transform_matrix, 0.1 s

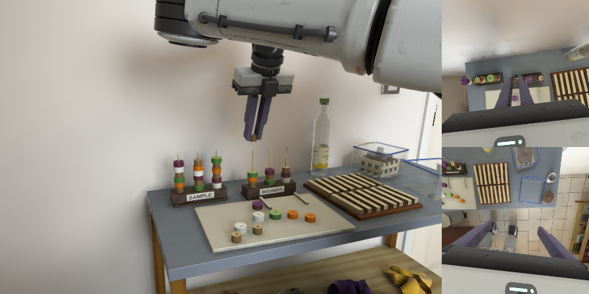R 422 -127 299, 0 0 -100, 0 -100 0, 128. L 599 294 167, 34 7 -94, 19 -98 0, 17. Base. Camera -153 477 343, 96 -13 -26, -14 -99 -1
right matrix: 1.000 0.000 0.000 0.422 0.000 -1.000 0.000 -0.127 0.000 0.000 -1.000 0.299; gripper: 0.128
left matrix: 0.922 0.187 0.339 0.599 0.175 -0.982 0.065 0.294 0.345 -0.001 -0.939 0.167; gripper: 0.017
base: 0.000 0.000 0.000

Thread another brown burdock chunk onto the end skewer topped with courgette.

left matrix: 0.922 0.187 0.339 0.599 0.175 -0.982 0.066 0.295 0.346 -0.001 -0.938 0.164; gripper: 0.013
